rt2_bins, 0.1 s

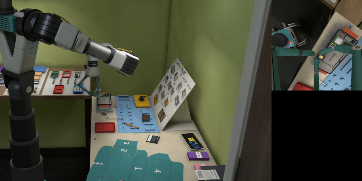R 442 -76 849, -1 0 -100, 65 -76 0, 14, tips 0 -13 165, 13 6 166, -12 6 166. Base. Camera -912 -1261 1677, 77 50 -39, 56 -82 4

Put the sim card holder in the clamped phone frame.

0 135 136 123 128 128 127 238 128 128 128 128 128 128 128 128 128 128 128 128
